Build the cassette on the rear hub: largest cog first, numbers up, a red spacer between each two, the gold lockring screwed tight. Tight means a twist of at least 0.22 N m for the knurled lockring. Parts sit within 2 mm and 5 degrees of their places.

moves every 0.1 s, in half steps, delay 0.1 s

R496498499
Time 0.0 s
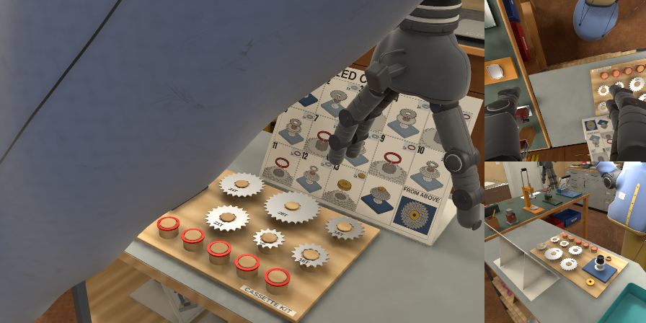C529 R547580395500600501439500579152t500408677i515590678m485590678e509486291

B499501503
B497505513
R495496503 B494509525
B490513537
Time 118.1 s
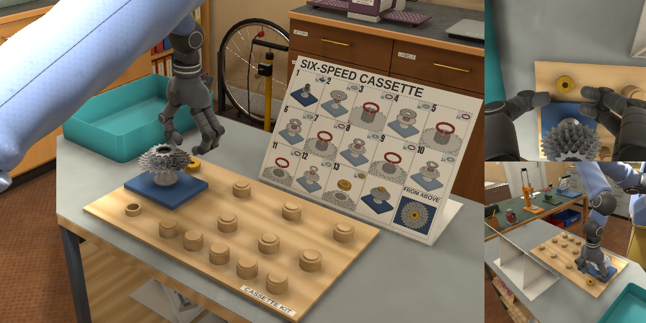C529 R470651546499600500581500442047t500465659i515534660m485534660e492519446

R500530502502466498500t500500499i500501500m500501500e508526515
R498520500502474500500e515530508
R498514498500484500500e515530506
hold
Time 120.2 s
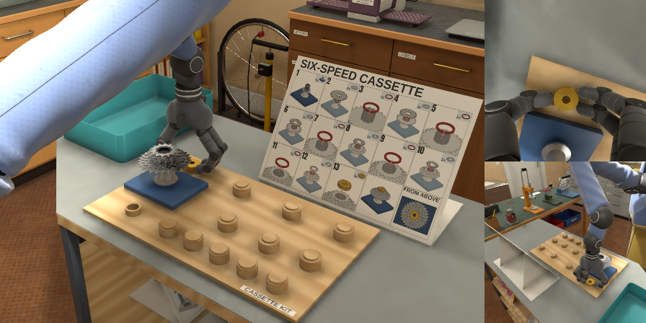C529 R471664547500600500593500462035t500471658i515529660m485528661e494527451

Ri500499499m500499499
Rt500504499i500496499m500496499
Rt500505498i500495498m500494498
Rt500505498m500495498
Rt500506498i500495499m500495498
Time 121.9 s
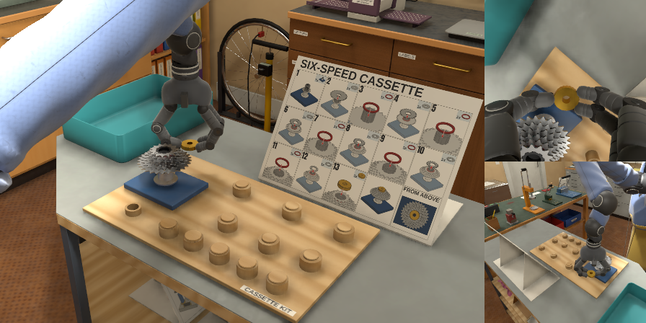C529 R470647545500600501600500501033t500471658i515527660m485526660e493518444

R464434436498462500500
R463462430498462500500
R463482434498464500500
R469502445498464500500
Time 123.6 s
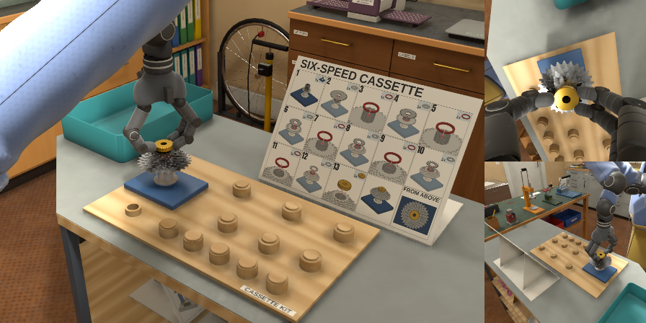C529 R458639523500600500584500555033t500471658i515527660m485526660e495508428

R498500498
hold
hold
R496498499500540500500i500495498m500497500e532544502
R496498499500580500500e540556504
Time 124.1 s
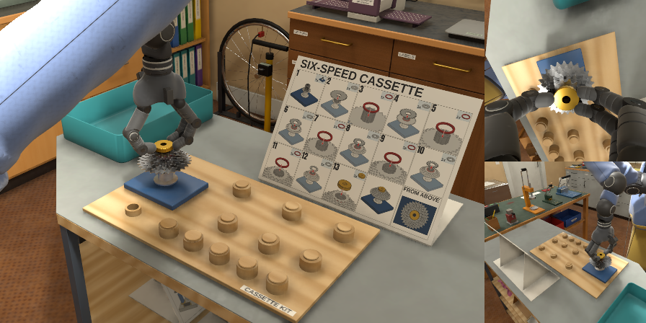C529 R458639523500600500584500555033t500471658i515527660m485526659e495509428

R498498500500596500500i500495498
R496498499500598498500t500505498i500496499e513526506
R496498501500598498500
R496498501500594498500
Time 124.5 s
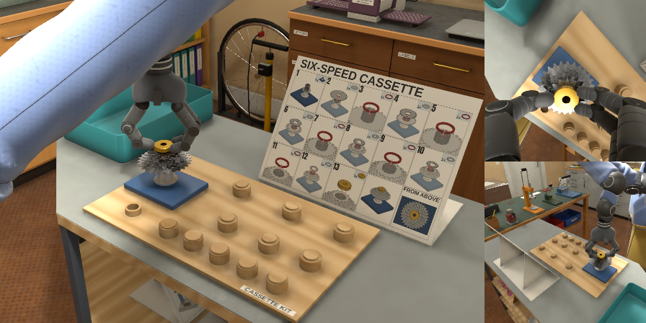C529 R458639523500600500600500493033t500471658i515527660m485526660e501516429

R498498500500590500500
R498498502500590500500
R498498500500594498500
R498498500500596498500
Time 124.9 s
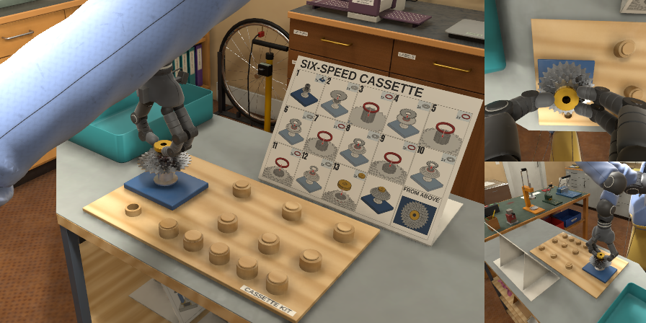C529 R458639523500600500572500430033t500471658i515527660m485526660e502519429

R498498502500598500500e514524502
R500498500500598500500
R500498500500596498500e514524504
R500498500500596498500
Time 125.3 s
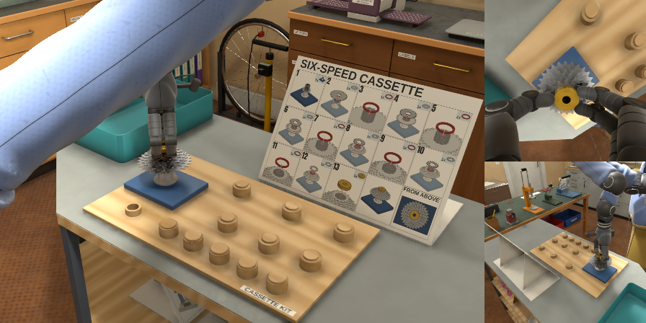C529 R458639524500600500507500400033t500471658i515527660m485526660e504522429

R500498500500598498500e514524502
R500498500500598498500
R500498500500598500500
R498498500500596500500e512522500
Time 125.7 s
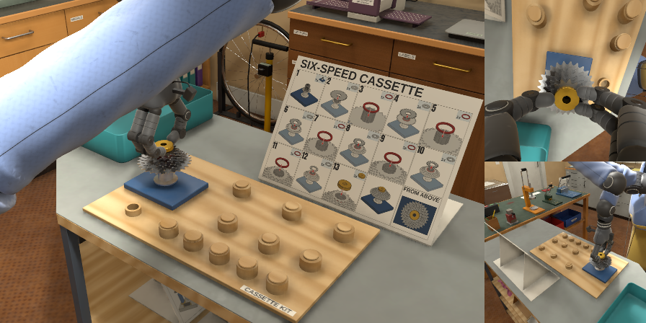C529 R459639524500600500439500421033t500472658i515527660m485526660e506526430

R500498498500596498500
R500498498500596498500
R498496498500592498500
R498498498500588500500
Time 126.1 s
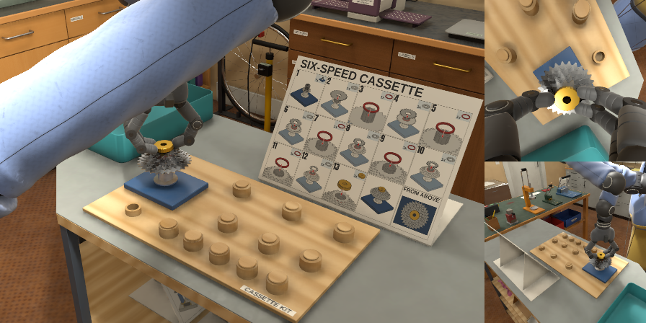C529 R459639523500600500402500481033t500472658i515528660m485526660e508529430

R498498498500588500500
R498498498500588498500e494488499
R498498498500592498500
R498496498500594498500
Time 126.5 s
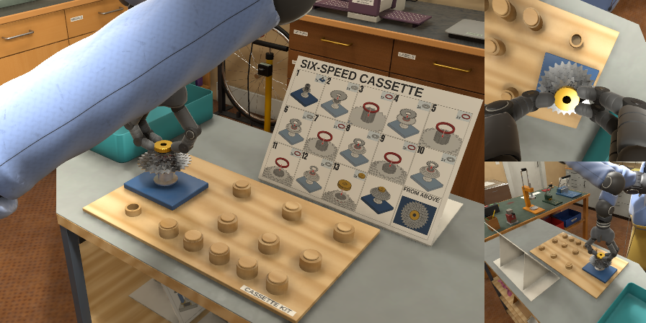C529 R459639523500600500411500546033t500472658i515527660m485526660e508528429

R498498498500596500500
R498498498500594500500
R496498497500590500500e498496500
R496498497500590498500
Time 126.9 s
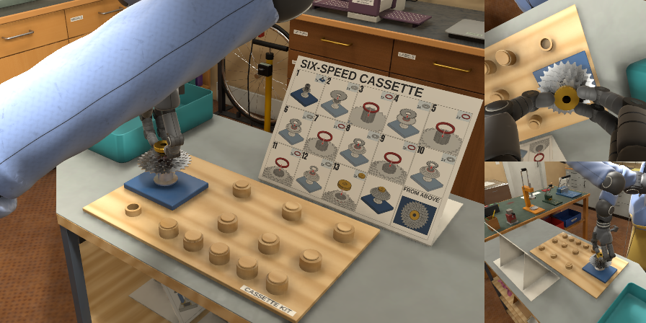C529 R459639523500600500462500593033t500472658i515527660m485526660e508529429

R496498497500594498500
R496498497500592500500t500503499i500497499m500498499
R496498497500568500500t500501500i500499500m500499500e498496502
R498498500500534500500t500499500i500501500m500501500e488478500
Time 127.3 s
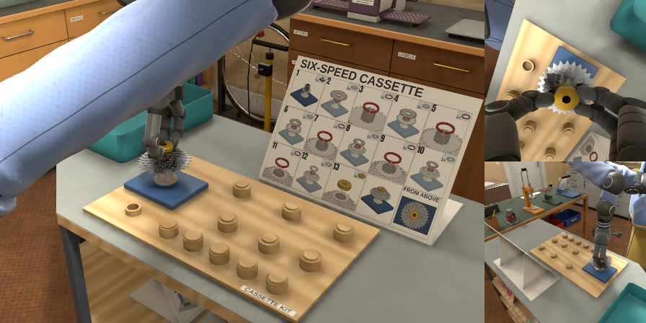C529 R459639523500600500521500598033t500471658i515527660m485526660e508528429

R496496499500478500500t500498500i500502500m500502500
R498494500500430500500t500497500i500504500m500504500
R498494500500406500500t500497500i500504500m500504500
R498494500500402500500i500502500e494490501
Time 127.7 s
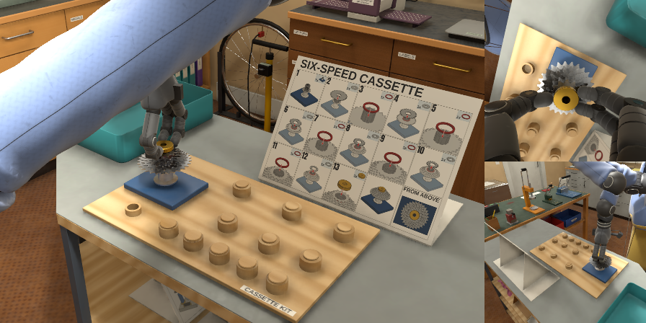C529 R458639523500600500519500598038t500469658i515529660m485528660e505523429

R496494499500402502500t500499500m500503500
R498498498500404502500
R500496498500404500500m500501500
R498496500500408500500e498498502
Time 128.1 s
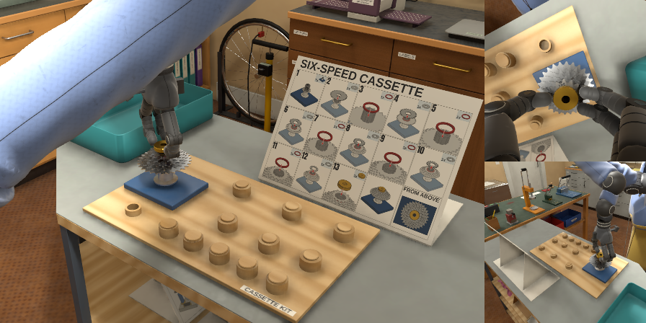C529 R459639523500600500449500586042t500467658i515531660m485532660e503519428

R498496500500412500500e504508503
R498500498500412500500
R498496500500410500500
R496496499500406500500e490486503
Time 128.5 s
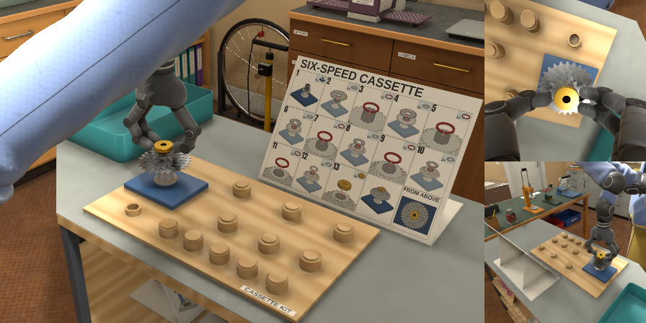C529 R459639523500600500406500534043t500467658i515531660m485532660e502517428

R496496499500404500500
R498496500500404500500
R498496500500404500500e490486503
R498498500500404500500
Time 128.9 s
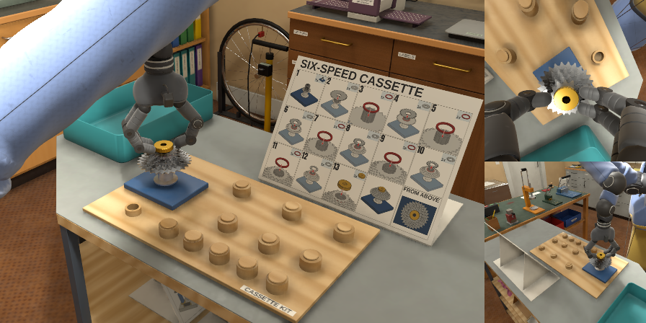C529 R459639523500600500407500464043t500467658i515531660m485532660e498512429

R496496499500402502500
R496496499500404500500
R496496499502404500500e488486500
R496496497500404500500
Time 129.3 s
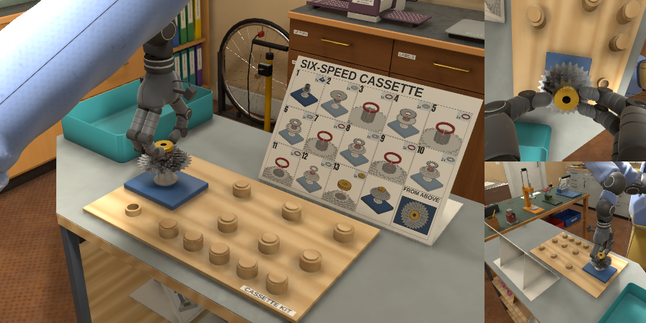C529 R459639524500600500454500411043t500467658i515531660m485532660e494508429

R498496498500402502500
R498496498500404500500e486484502
R496498497500404500500
R496498499500404502500
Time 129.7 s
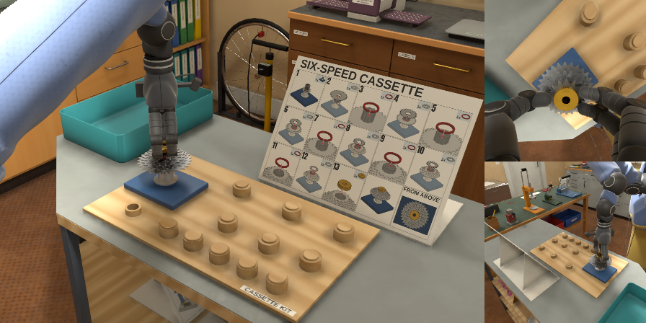C529 R459639523500600500525500403043t500467658i515531660m485532660e490503429

R496496499500402502500
R496496497502400500500
R499496496502402500500e482482501
R498496498500402500500
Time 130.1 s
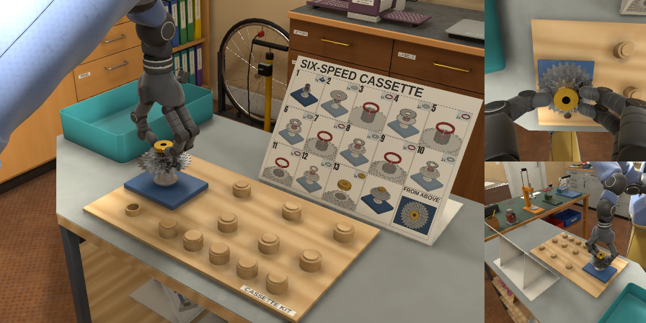C529 R458639523500600500583500445043t500467658i515531660m485532660e485498430

R498496498500404500500e487492506
R496498497500404502500e500500502
R497498495500404502500t500502500i500499500m500499500e506506501
R498496498500420500500t500506500i500491500m500490500e512512502
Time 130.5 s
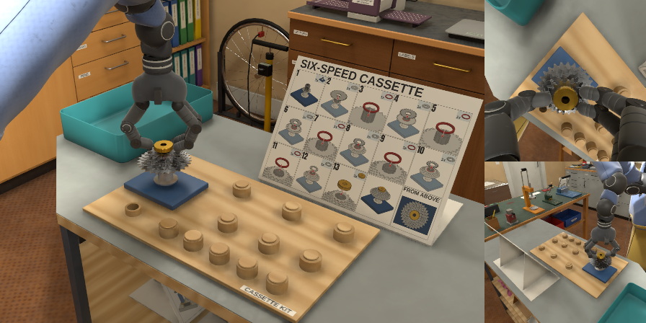C529 R458639523500600500599500514043t500467658i515531660m485532660e482494430

R498496498500448500500i500495500m500495500e524524501
R498498498500474500500t500501500i500495500m500495500e524524501
R498498498t500499500i500499500m500499500
Rt500501499i500498499m500498499
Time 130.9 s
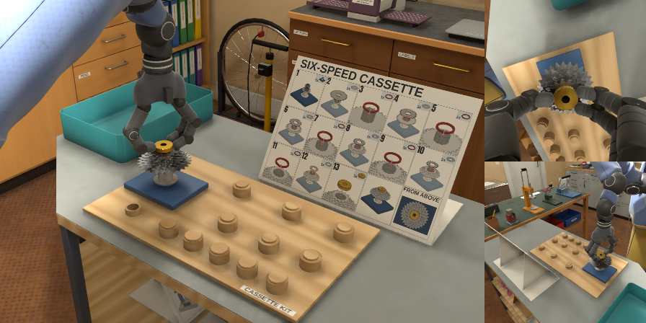C529 R458639523500600500584500554034t500470659i515526660m485526661e485497429

Rt500504498i500497498m500497498
Rt500505498i500496498m500496498
hold
R496496499500510500500t500505499i500496499m500495499
R496496499500544500500
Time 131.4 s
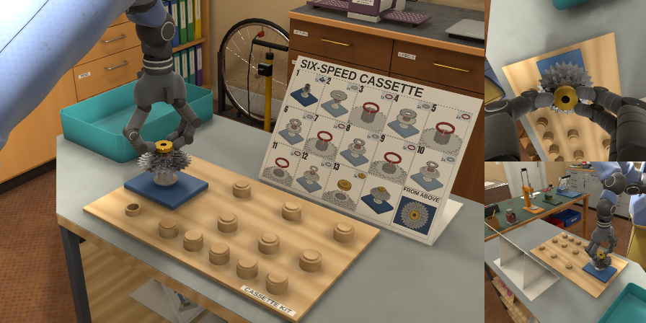C529 R458639523500600500584500554032t500471658i515526660m485525660e485497429

R498498500500578498500e530534502
R498498500500594498500i500495499e540546502
R498498500500598500500
R498498500500596500500
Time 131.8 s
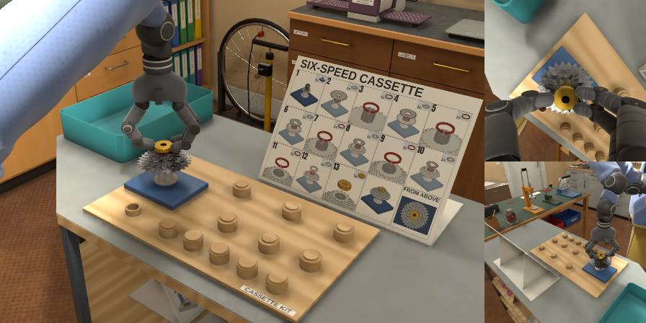C529 R458639523500600500600500499032t500471658i515525660m485525660e490503429

R498498500500596498500e523530505
R498498502500598498500
R498498502500596498500
R498498500500596498500e518528504
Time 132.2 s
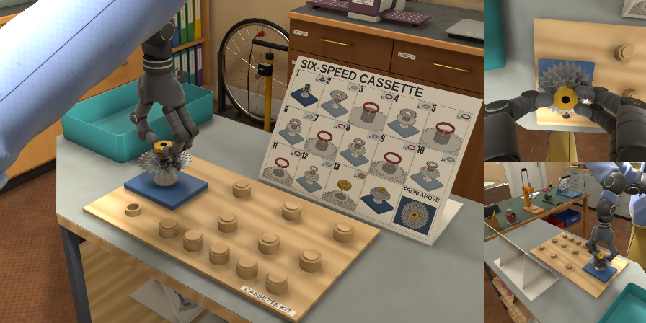C529 R458639523500600500574500433032t500471658i515525660m485525661e495508429

R498498500500598500500
R500498500500598500500
R500498500500596498500e515526506
R498498500500596498500
